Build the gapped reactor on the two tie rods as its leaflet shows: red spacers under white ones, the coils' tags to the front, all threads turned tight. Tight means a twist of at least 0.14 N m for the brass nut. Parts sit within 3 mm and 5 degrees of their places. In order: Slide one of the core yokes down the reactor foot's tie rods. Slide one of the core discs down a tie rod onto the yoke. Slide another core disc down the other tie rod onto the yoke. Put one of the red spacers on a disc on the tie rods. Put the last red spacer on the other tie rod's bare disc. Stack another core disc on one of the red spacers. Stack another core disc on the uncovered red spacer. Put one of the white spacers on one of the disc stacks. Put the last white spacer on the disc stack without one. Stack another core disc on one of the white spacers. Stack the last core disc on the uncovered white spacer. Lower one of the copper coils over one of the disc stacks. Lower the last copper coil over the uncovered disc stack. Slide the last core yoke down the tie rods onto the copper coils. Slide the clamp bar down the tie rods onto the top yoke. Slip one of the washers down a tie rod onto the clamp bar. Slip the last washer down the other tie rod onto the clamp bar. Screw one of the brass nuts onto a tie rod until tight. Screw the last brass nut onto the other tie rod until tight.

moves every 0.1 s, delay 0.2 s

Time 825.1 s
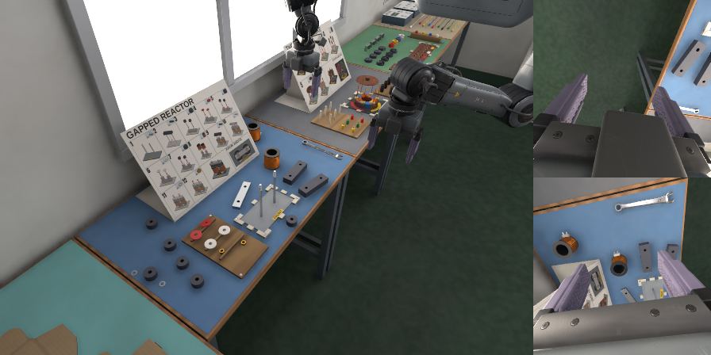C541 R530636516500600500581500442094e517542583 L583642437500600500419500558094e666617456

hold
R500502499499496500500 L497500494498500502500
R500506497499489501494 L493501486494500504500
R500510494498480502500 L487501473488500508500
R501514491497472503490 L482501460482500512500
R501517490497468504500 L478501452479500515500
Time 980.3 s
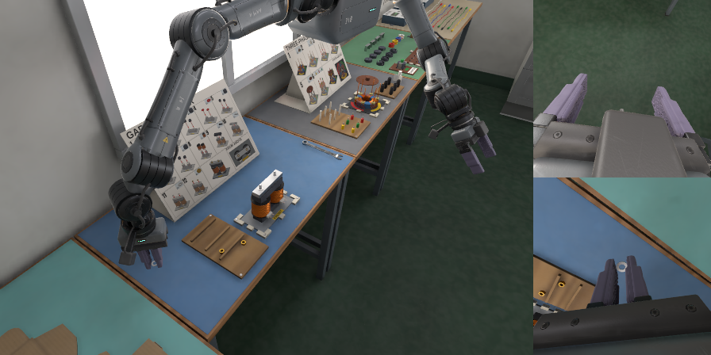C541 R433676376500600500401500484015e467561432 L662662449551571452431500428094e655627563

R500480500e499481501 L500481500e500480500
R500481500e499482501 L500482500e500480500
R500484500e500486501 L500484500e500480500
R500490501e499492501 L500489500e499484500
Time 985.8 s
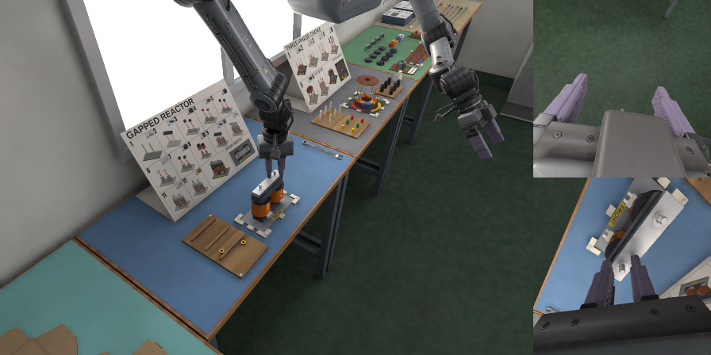C541 R507668448500600500401500484025e469534432 L662649449551571452431501428094e654612563

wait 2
R500491500
R499482498500499500500
R496477491500494500500
R492478483500488500500
R486488471500480500500
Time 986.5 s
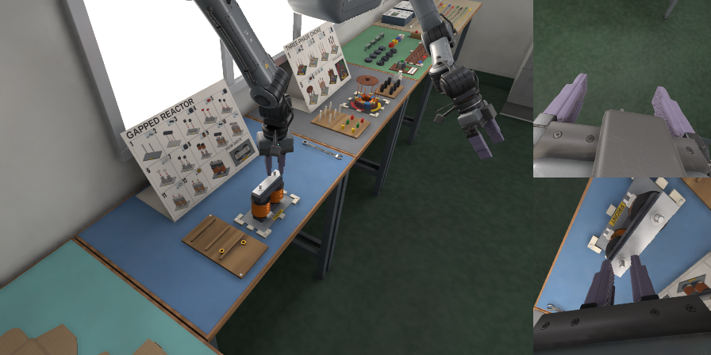C541 R507664447500600500401500483025e470529432 L662649449551571452431501428094e654612563

R481499461500472500497
R478504456500468500500
R477506454500468500500
R477508454500468500500
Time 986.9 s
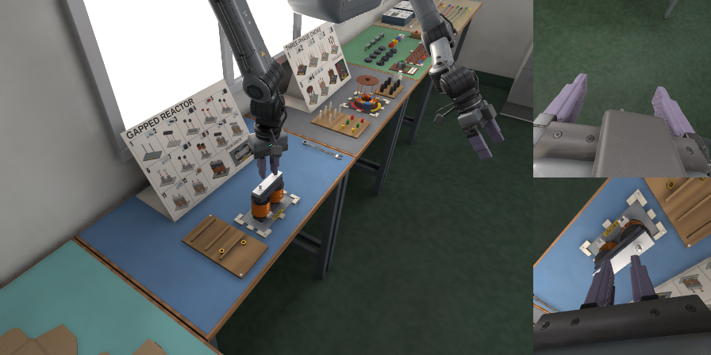C541 R501659435500600500411500454025e473519433 L662649449551571452431501428094e654612563

R479511456500469500500
R482522462500473500500
R485533470499478500500
R491541482499486500500
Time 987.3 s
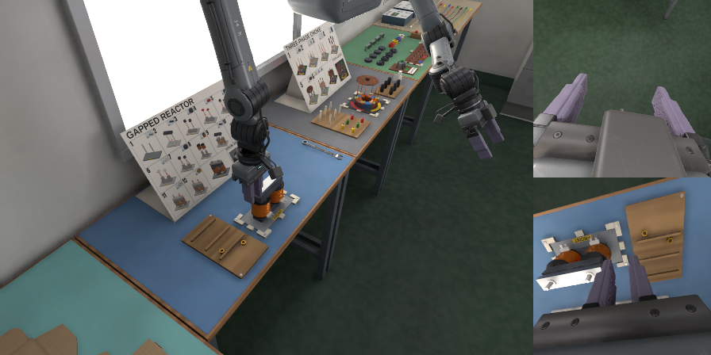C541 R492662417500600500439500421022e474521431 L662649449551571452431500428094e654612563

R496542493500494501500
R499534498
R500522500
R500510499499500500500
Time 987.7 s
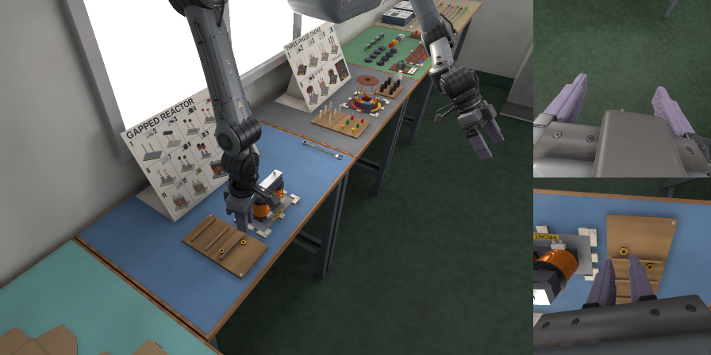C541 R486679406500600501464501407022e469541431 L662649449551571452431501428094e654612563

hold
R500500500
hold
R500501501500499500500
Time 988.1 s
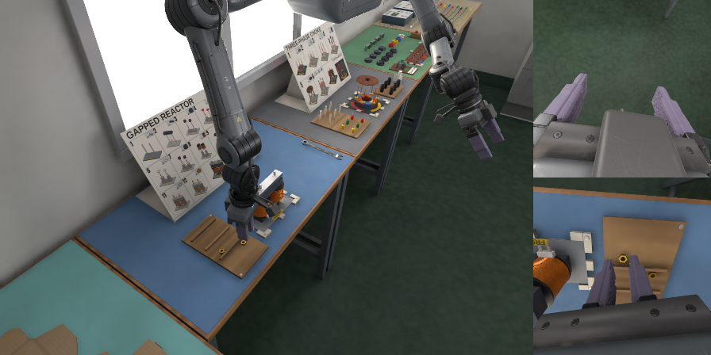C541 R486685406500600500464500407022e468547432 L662649449551571452431501428094e654612563

R500507500500495500500
R500514500500491500500
R501520502500489500500
R501522501500490500500
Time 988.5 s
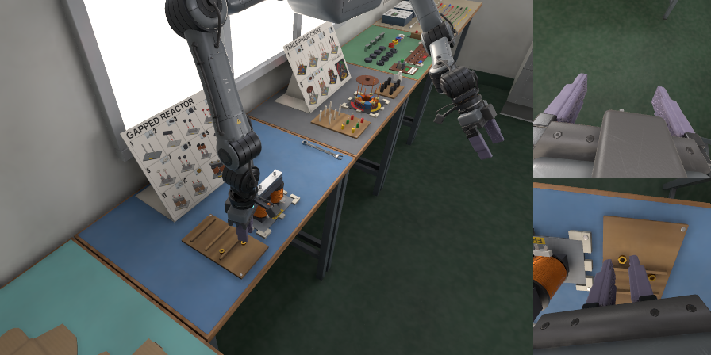C541 R486688406500600500469500405022e468549432 L662649449551571452431500428094e654612563

R501517500500494500500
R501509499
R500504499
hold
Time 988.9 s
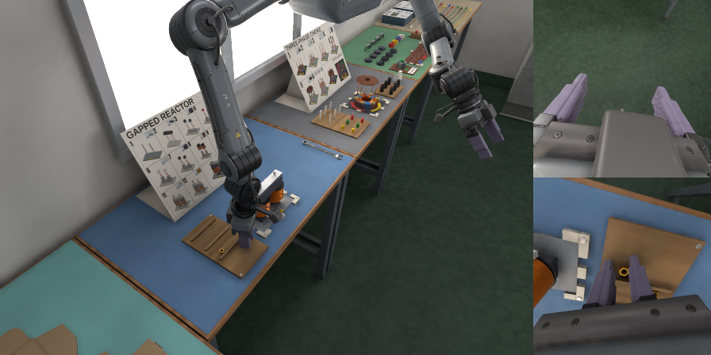C541 R486696406500600500480500402022e467559435 L662649449551571452431501428094e654612563

hold
R500500500500500500487
hold
hold
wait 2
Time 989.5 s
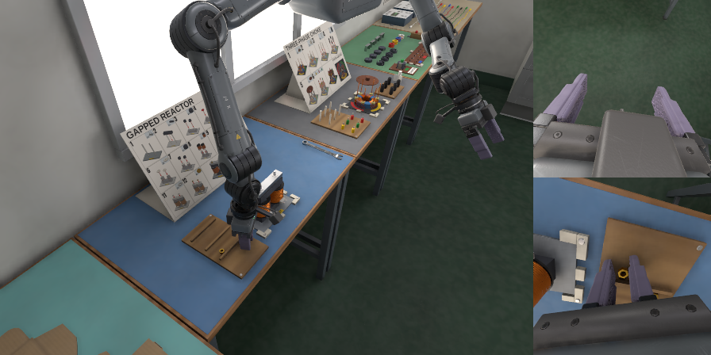C541 R486696406500600500480500402022e467560435 L662649449551571452431501428094e654612563

hold
R500498500
R500491500500500500497
R499483500500500500497
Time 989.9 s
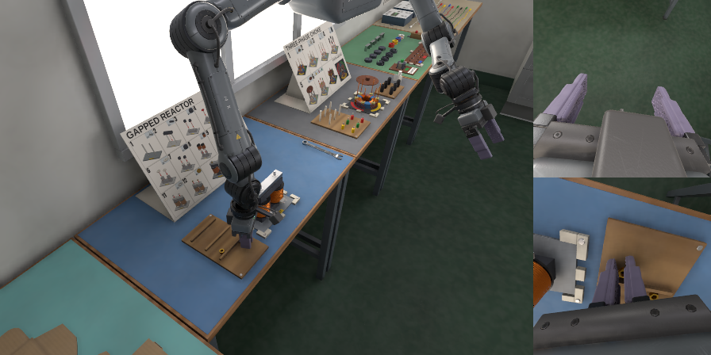C541 R486696406500600500480500402013e467560435 L662649449551571452431501428094e654612563

R499471499500500500497
R501462500500500500497
R502458504500499500505
R504458509
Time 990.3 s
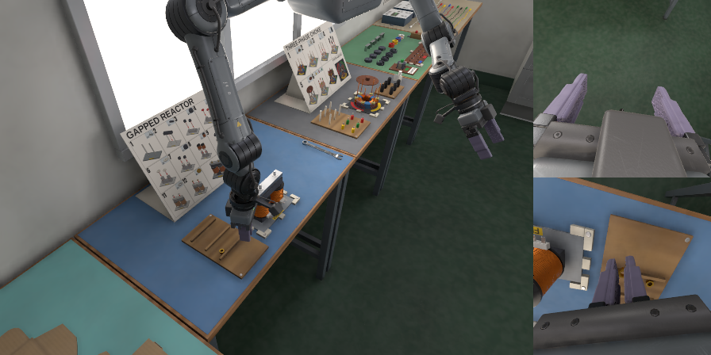C541 R486686406500600500480500402013e467551433 L662649449551571452431501428094e654612563

R509461516
R514466524500499500500
R518474533500497500500
R520482539501497500500
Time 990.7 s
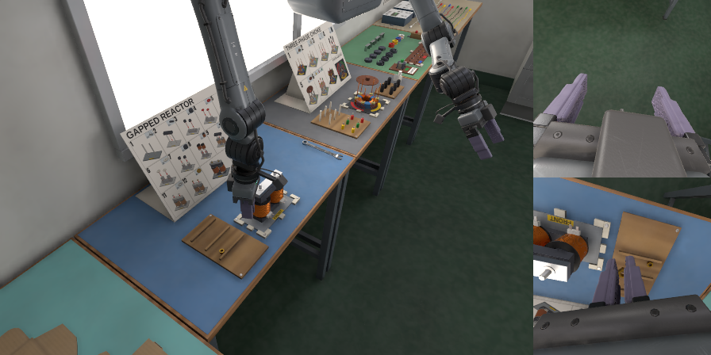C541 R489668411500600499481499402012e473529430 L662649449551571452431500428094e654612563

R522487541501497499500
R523490542500497499500
R523491542500497500500
R522493541
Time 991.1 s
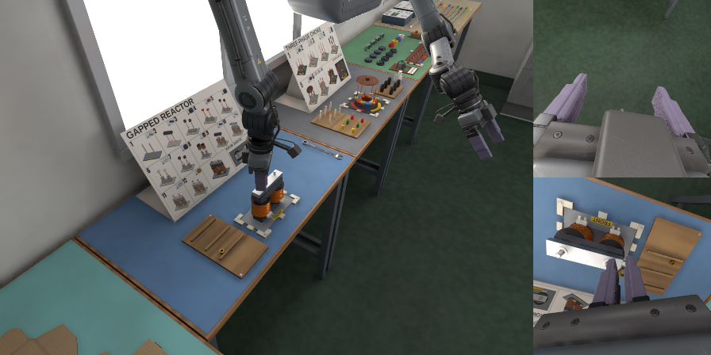C541 R498660428500600500486500401012e476518431 L662649449551571452431501428094e654612563

R518498534500498500500
R514504525500498500500
R508510514
R503514505
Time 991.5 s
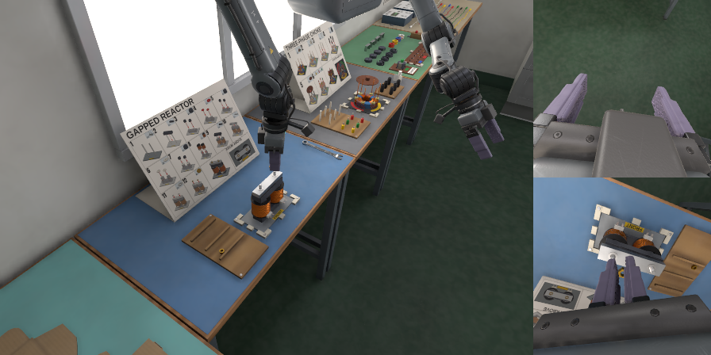C541 R507658445500600499490499401012e476520430 L662649449551571452431501428094e654612563

R500510501
hold
hold
hold
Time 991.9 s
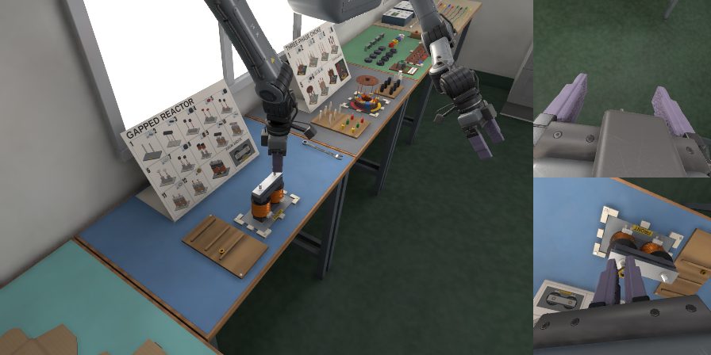C541 R509663447500600500490500401012e473527430 L662649449551571452431501428094e654612563

hold
R500501500
R501503500
R501504500
R500504500
R500504500
